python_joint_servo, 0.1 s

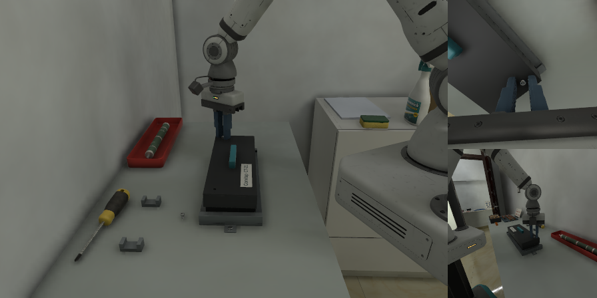R joints -43 34 108 0 39 107, 437 348 81, 0 0 -100, 90 44 0, 17. Torso joints 549. Base. Camera -323 661 422, 84 -35 -43, -39 -92 -2
arm.servo_j([-0.746, 0.589, 1.880, 0.003, 0.677, 1.860])
arm.gripper.move(0.017)
torso.move(0.549)
base.move(0.000, 0.000, 0.000)

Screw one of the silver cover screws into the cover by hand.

arm.servo_j([-0.745, 0.589, 1.882, 0.004, 0.671, 1.345])
